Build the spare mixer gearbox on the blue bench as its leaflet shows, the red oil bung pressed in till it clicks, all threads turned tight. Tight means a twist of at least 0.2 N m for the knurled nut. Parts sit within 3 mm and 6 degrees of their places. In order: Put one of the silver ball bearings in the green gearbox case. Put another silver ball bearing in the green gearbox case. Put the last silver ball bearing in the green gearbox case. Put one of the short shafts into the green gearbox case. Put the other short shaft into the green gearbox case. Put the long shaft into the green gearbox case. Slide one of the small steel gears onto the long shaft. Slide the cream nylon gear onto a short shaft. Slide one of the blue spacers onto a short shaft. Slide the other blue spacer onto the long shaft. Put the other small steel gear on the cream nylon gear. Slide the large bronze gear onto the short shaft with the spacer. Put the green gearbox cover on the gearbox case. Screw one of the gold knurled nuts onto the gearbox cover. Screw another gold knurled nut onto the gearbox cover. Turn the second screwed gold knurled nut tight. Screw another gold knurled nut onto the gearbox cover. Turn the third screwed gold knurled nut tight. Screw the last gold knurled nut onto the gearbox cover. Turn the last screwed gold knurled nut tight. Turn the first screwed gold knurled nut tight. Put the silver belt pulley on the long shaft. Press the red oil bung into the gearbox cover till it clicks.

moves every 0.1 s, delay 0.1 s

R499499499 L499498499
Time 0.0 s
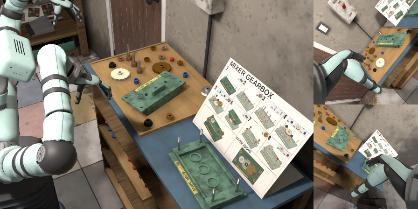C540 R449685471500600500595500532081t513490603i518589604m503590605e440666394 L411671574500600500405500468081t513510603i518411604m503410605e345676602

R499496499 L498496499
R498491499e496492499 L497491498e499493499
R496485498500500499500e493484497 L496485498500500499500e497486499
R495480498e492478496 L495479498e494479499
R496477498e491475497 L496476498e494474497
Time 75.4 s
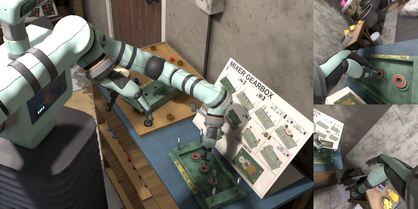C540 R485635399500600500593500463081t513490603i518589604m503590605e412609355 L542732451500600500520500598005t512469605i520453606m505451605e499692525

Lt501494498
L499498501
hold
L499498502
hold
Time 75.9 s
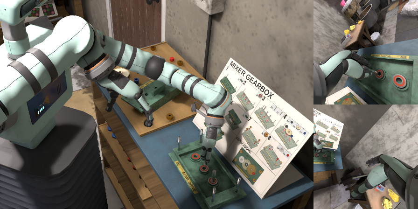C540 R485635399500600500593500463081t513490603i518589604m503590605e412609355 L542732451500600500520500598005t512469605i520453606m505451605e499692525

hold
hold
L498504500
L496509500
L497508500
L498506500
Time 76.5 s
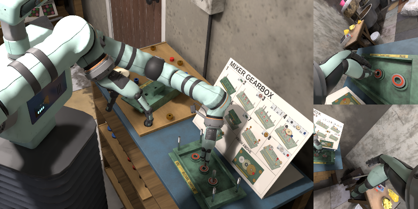C540 R485635399500600500593500463081t513490603i518589604m503590605e412609355 L542734452500600500520500598005t512469605i520453606m505451605e498693525

L499504500
L499503501
L499502501
L499501500
L499501500
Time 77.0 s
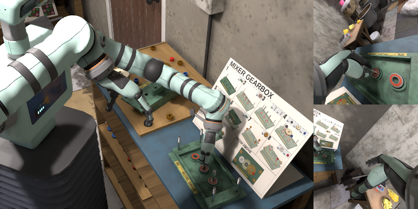C540 R485635399500600500593500463081t513490603i518589604m503590605e412609355 L541737452500600500520500598005t512469605i520453606m505451605e497695525

L500502500
L500502500
L499501500
hold
hold
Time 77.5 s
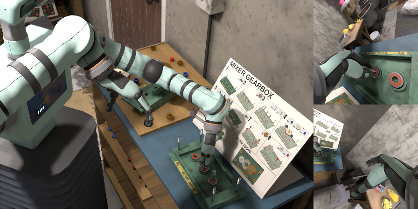C540 R485635399500600500593500463081t513490603i518589604m503590605e412609355 L542739451500600500520500598005t512469605i520453606m505451605e497695524

hold
Lt501497499i499502499m500501499
L499497500t501500500i500501500m500501500
Lt500501500i500499500m500499500
L499496500t500501500i500498500m500498500
L499488501t500502500i500497500m500497500
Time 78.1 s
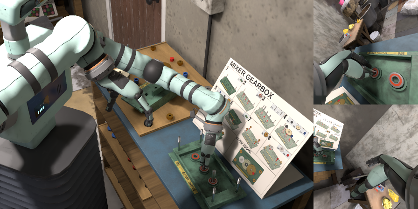C540 R485635399500600500593500463081t513490603i518589604m503590605e412609355 L542739451500600500520500598007t513471605i520452606m505451606e497695524

L498478502t500503500i500497500m500497500
L497472505t500508500i500492500m500492500
L494470512500498500500t500510500i500490500m500490500
L487477528500496500500m500493500
L481486542500494500500
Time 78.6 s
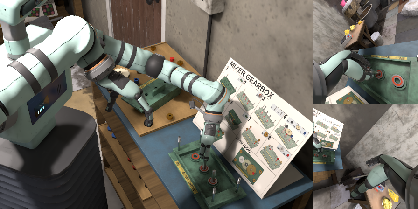C540 R485635399500600500593500463081t513490603i518589604m503590605e412609355 L541728454501600500519499598022t513478605i520444606m505443605e499691529

L478491550500493501500e482504552
L477495552500493501500
L477498551500493501500
L477498551500493501500
L477498551500493501500
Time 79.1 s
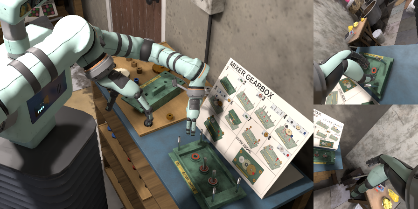C540 R485635399500600500593500463081t513490603i518589604m503590605e412609355 L529723480501600500506500600030t512482605i520440606m505440605e488692558

L477499551500493501500
L477499551500493501500
L477499551501493501500e460484537
L477499551501493501500
L477499551500493501500
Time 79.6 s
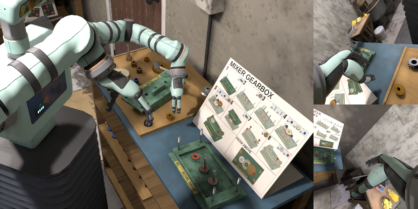C540 R485635399500600500593500463081t513490603i518589604m503590605e413609355 L517723508501600500492500600030t512482605i520439606m505439605e467684583

L477499551500493501500
L478499550501493501500e452492519
L478499550501493501500e453498513
L477498551501493501500e451499510
L477498552501493500500
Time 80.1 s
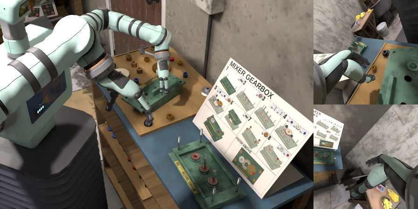C540 R485635399500600500593500463081t513490603i518589604m503590605e413609355 L505723535501600499479501598030t512482605i520439606m505439605e440678596

L477499551501493500500
L477499551501492501500
L477499552501492501500
L477498552501493501500
L477498551501493500500
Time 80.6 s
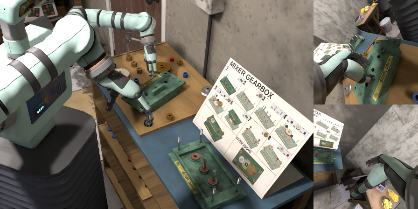C540 R485635399500600500593500463081t513490603i518589604m503590605e413609355 L492722563501600499465501594030t512482605i520439606m505439605e415678596

L477498552501493500500e474502494
L477498552501492501500e481508493
L477499551501492501500e486510493
L476499552501492500500e489508494
L476498552501493500500e494501498
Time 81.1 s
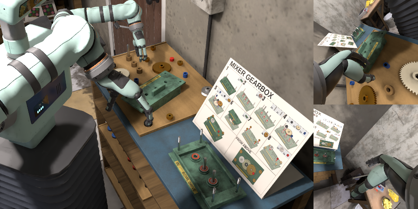C540 R485635399500600500593500463081t513490603i518589604m503590605e413609355 L480722591500600500453501588030t512482605i520439606m505439605e402680593

L477498551501493501500e498501499
L477498550501492501500e503503500
L478498547501493500500
L482499538501495500500
L486499527501496501500
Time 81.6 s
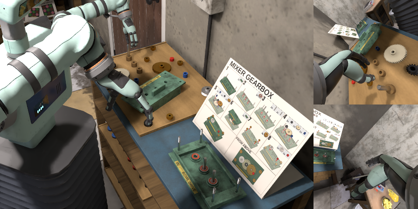C540 R485635399500600500593500463081t513490603i518589604m503590605e413609355 L468722619501600499442501581030t512482605i520439606m505439605e402681593

L492498514
hold
L498498500501499500500
hold
L499501500
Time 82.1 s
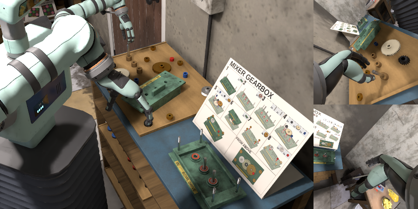C540 R485635399500600500593500463081t513490603i518589604m503590605e413609355 L464722626500600500438500579030t512482605i520439606m505439605e404679594

L500512500
L500524499
L501529499
L501527499
L500519498
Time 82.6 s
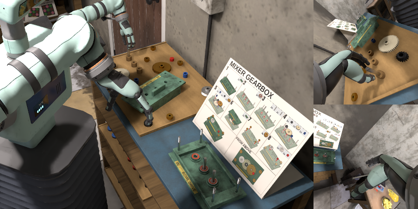C540 R485635399500600500593500463081t513490603i518589604m503590605e413609355 L465731626500600500438500579030t512482605i520439606m505439605e406685592

L499511499
L499507499
L499505499
L499504500
L499504500
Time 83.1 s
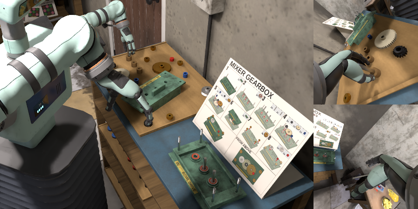C540 R485635399500600500593500463081t513490603i518589604m503590605e413609355 L465739626500600500438500579030t512482605i520439606m505439605e408689591

hold
hold
hold
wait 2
L499499498
hold
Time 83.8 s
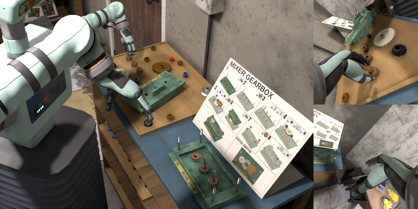C540 R485635399500600500593500463081t513490603i518589604m503590605e413609355 L465740626500600500438500579030t512482605i520439606m505439605e408690591

L499498498
hold
hold
Lt500493500i500505500m500503500
Lt500491500i500507500m500505500
